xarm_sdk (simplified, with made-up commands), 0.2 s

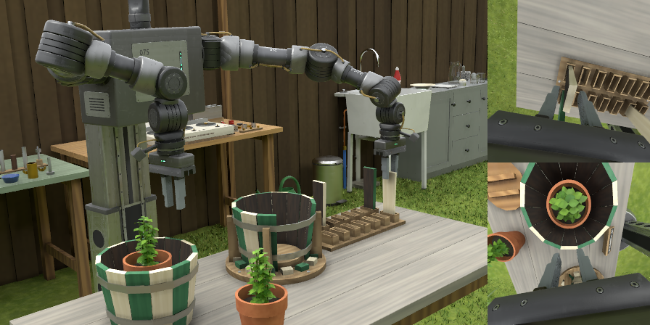R 461 -281 277, 1 1 -100, -100 0 -1, 30. L 564 594 173, 0 0 -100, -17 -99 0, 34. Base. Camera 1523 -1237 684, -64 73 -22, 76 65 -4
right.set_servo_cartesian([460.6, -280.9, 276.5, -179.5, 0.3, -90.2])
right.set_gripper_position(229)
left.set_servo_cartesian([564.5, 594.3, 172.8, 179.9, 0.0, -9.9])
left.set_gripper_position(264)
base.move(0.0, 0.0, 0.0)

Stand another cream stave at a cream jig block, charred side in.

right.set_servo_cartesian([460.2, -280.7, 276.7, -179.5, 0.3, -90.2])
left.set_servo_cartesian([565.2, 593.7, 171.6, 180.1, -0.1, -10.0])
base.move(0.1, 0.0, 0.0)
